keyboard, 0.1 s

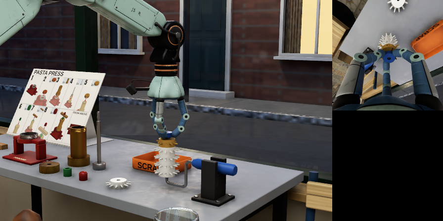R 1 248 1252, 0 100 0, 36 0 93, 23, tips 0 -15 146, 17 12 146, -21 8 146. Base. Camera 403, 0 15 99, 100 0 0

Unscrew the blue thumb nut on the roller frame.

> f1 q8 x15 middle 0 1 0
